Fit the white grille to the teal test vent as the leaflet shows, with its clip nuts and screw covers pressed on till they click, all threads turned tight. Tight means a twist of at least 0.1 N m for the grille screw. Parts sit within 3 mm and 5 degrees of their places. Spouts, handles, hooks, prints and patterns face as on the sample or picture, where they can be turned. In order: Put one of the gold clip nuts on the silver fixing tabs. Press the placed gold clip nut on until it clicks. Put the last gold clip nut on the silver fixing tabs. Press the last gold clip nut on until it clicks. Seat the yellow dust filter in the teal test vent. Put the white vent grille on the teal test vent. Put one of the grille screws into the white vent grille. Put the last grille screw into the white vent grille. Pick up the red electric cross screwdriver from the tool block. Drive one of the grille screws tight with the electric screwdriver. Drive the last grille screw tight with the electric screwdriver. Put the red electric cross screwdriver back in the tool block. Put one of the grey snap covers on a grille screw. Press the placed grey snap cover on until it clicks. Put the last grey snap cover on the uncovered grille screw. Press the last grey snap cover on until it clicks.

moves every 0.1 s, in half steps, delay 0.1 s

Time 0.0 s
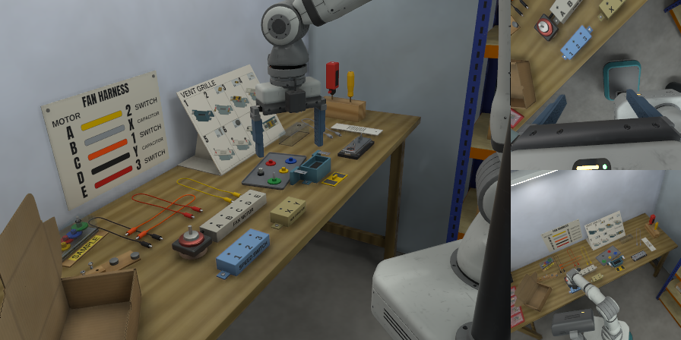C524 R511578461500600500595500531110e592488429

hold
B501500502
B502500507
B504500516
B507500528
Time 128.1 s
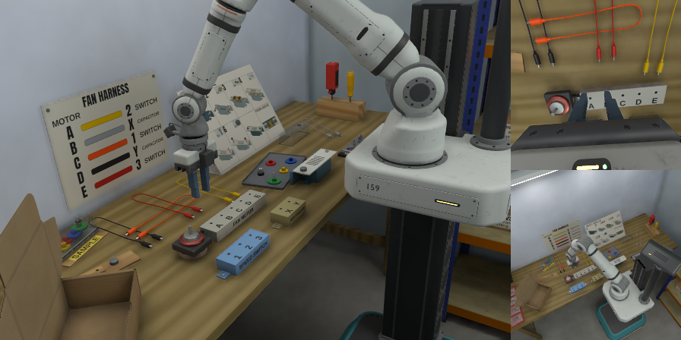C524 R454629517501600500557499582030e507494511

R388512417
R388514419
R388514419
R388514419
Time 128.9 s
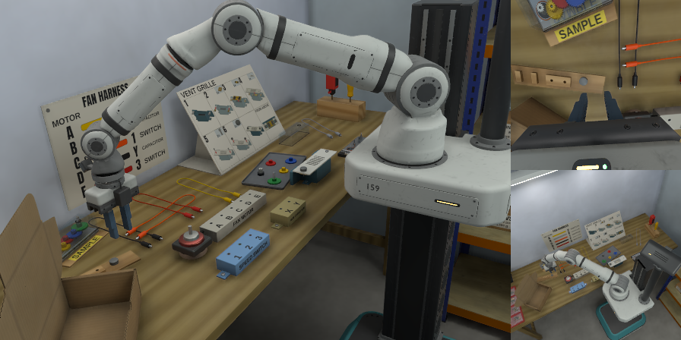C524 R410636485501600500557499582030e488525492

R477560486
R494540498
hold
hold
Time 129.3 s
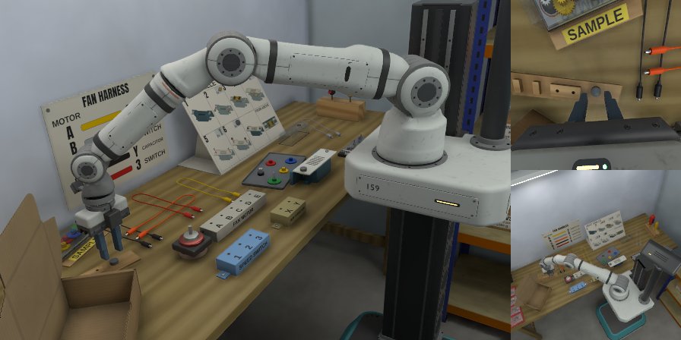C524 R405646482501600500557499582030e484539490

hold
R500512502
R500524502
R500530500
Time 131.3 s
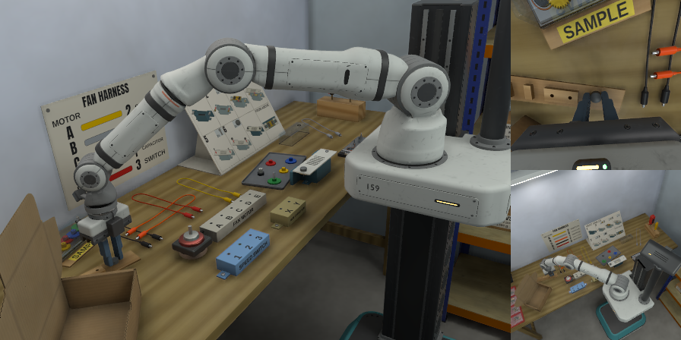C524 R405651482500600500556500583020e483543490

R515418513
R534412531
R556432549
R580458571
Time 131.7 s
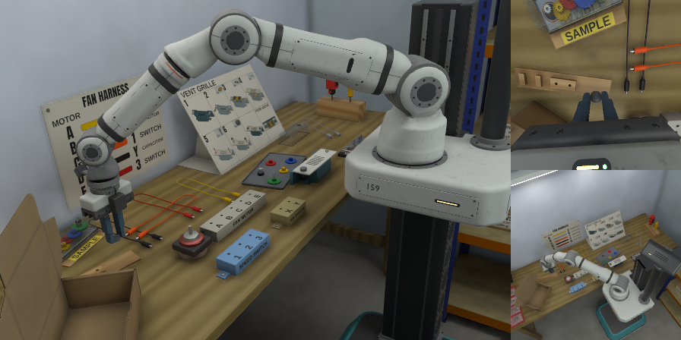C524 R410636486500600500556500583020e486529491

R595478584
R605488593
R607492593
R609492593
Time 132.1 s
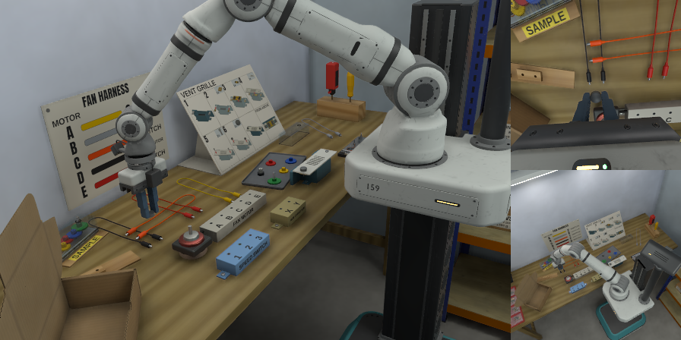C524 R430631503500600500556500583020e495510500

R609492593
R607492593
R607494593
R607494593
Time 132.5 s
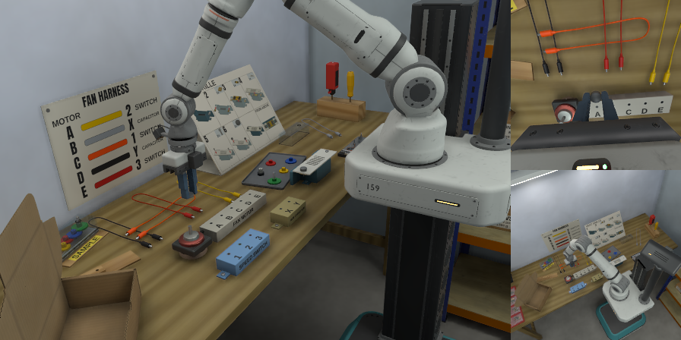C524 R452630522500600500556500583020e504498511

R607496595
R607496595
R607498593
R607498593
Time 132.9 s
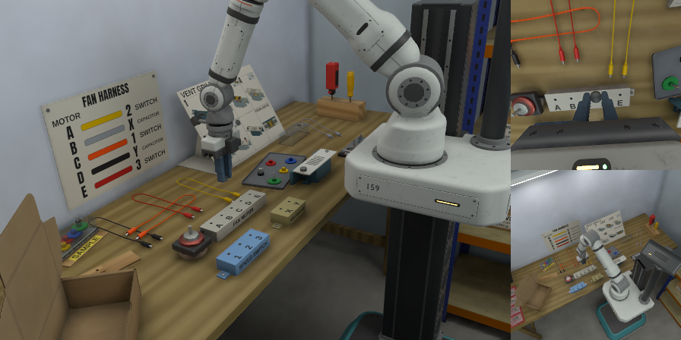C524 R473629541500600499556501583020e514491523

R609498593
R607500595
R607502595
R607502595
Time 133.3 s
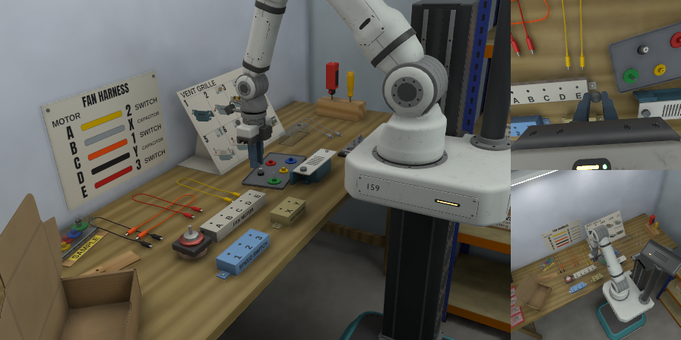C524 R495629559500600499556501583020e525487536

R609502595
R609502595
R607504595
R607504595502502498500
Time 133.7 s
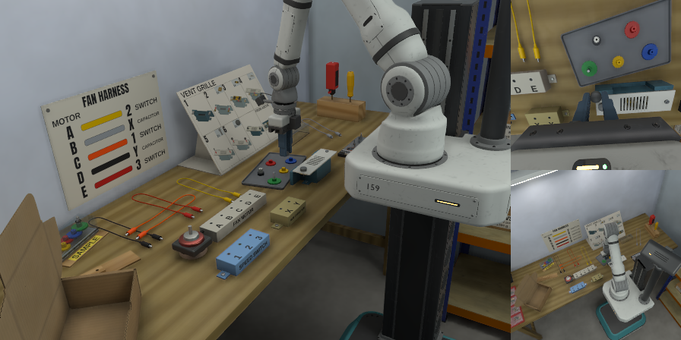C524 R517630578500600499556501583020e538486549

R607506595
R605504595
R599506588
R577512569
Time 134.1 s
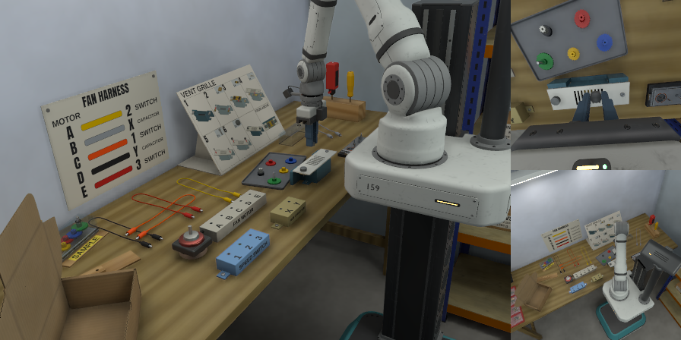C524 R539631596500600500557500582020e552487561

R550520546
R524516526
hold
hold
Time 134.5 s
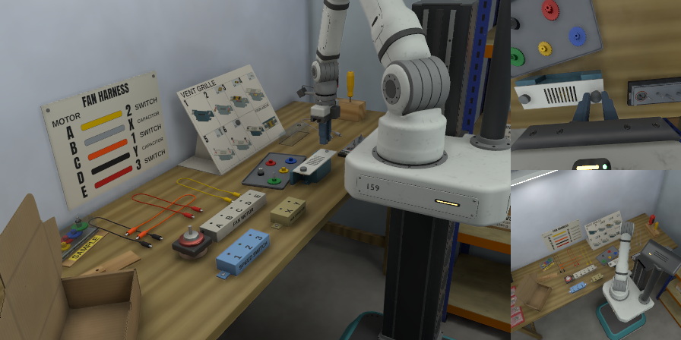C524 R548634605500600500557500582020e559491568

hold
hold
hold
R504514496
R508528495
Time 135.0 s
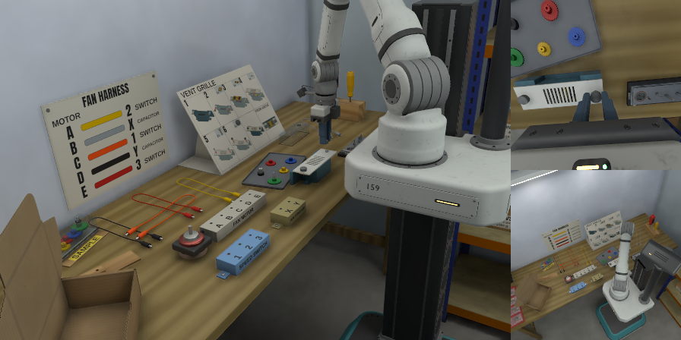C524 R548634605500600500557500582020e559491568

R509532493
R506524495498500502500
R502516496
R500514500500500500500
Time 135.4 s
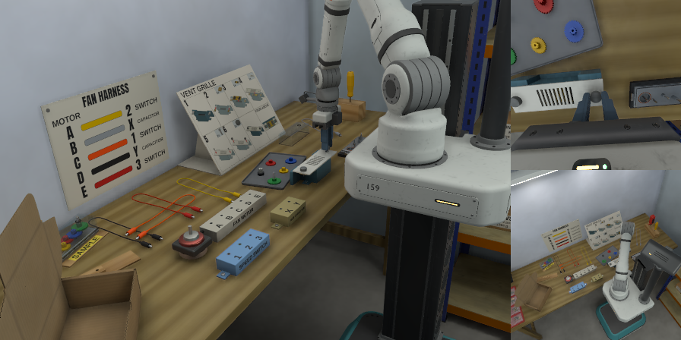C524 R549639604500600500557500582020e559494571

hold
hold
hold
hold
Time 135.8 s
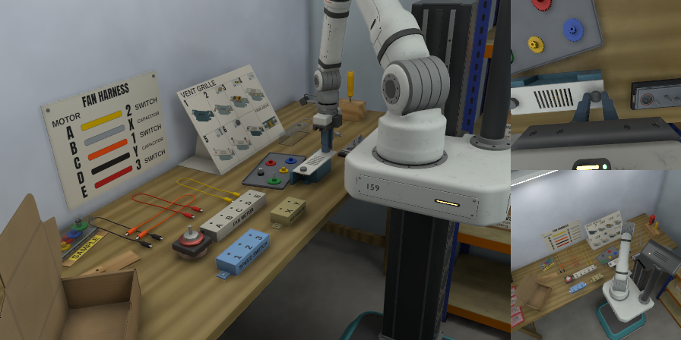C524 R549640604500600500557500582020e559496572

R500502498500500500510
R500502498500500500506
hold
hold
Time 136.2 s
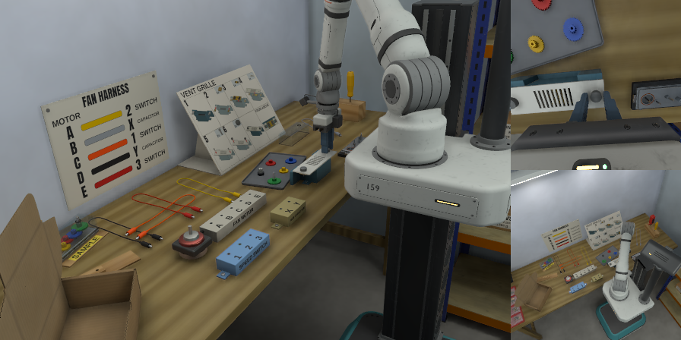C524 R549641603500600500557500582030e559496572

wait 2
R500496500
R500486502
R500478502
R498482500
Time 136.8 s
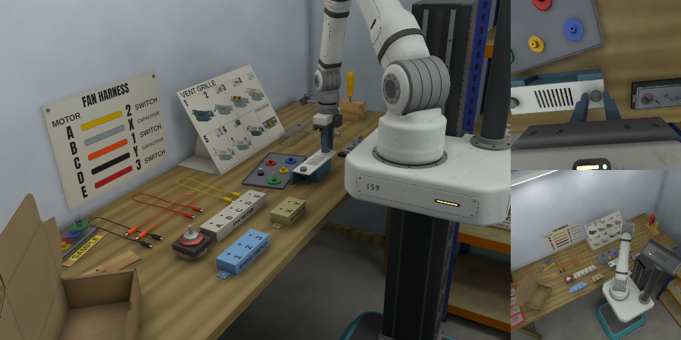C524 R549640604500600500557500582026e559495572

hold
hold
R500500500500498500474
hold
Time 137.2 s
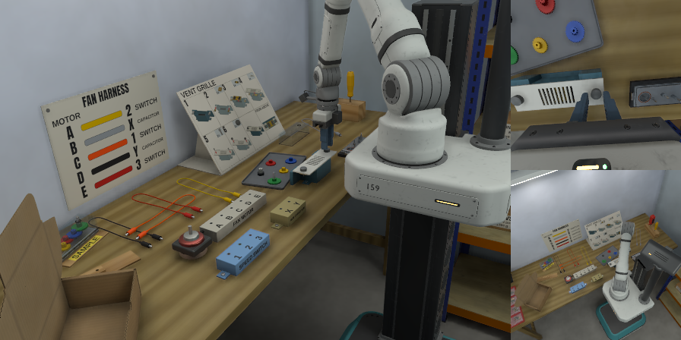C524 R549638604500600500557500582026e559493570

R500500500500500500500
hold
hold
hold
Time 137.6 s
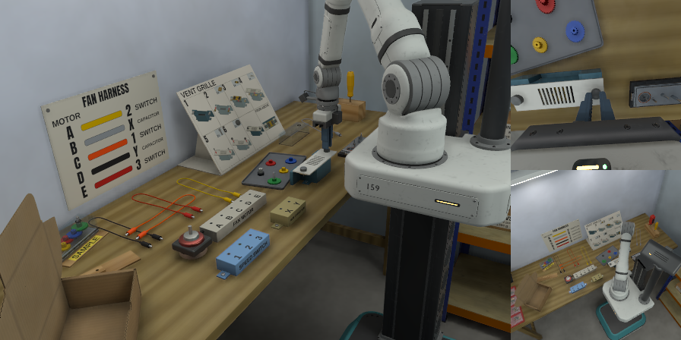C524 R549638604500600500556500583008e559494570

hold
hold
hold
R500506500
R500512500
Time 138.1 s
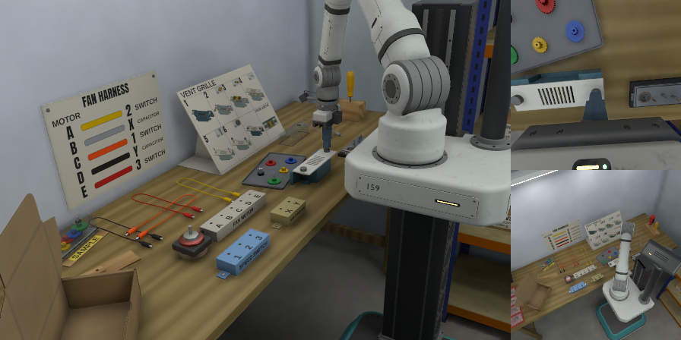C524 R549638604500600500556500583000e559494570

R500510500
hold
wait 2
R500512500
R500522500
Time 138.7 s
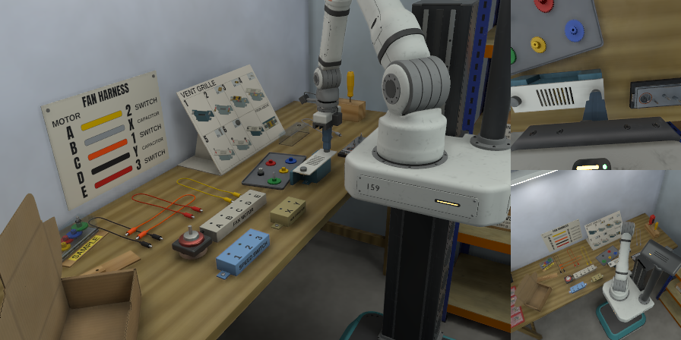C524 R549639604500600500556500583000e559494571

R500528498
R500532500
R500534500
hold
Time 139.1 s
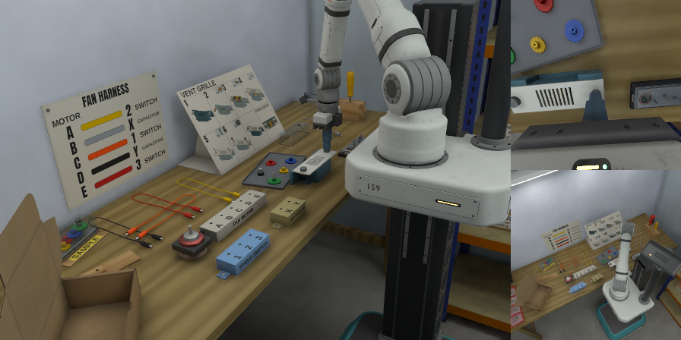C524 R549639604500600500556500583000e559495572

hold
R500510500
R500486498498500500540
R498464496500500500540
R495444490500500500540
